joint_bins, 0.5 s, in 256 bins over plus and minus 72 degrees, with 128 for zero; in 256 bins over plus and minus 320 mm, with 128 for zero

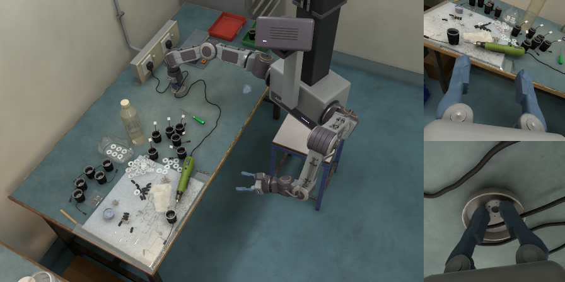R joints 109 69 11 42 43 -46 -21, 242 -667 13, -1 0 -100, -99 -17 1, 13. L joints 129 13 -10 109 -70 10 -67, 461 103 201, 52 -82 -26, -85 -53 0, 57. Torso joints 403. Base. Camera 1024 787 1632, -33 -51 -79, -77 63 -8

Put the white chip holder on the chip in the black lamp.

123 128 137 125 134 129 158 46 128 128 128 128 128 128 128 202 128 128 128 128
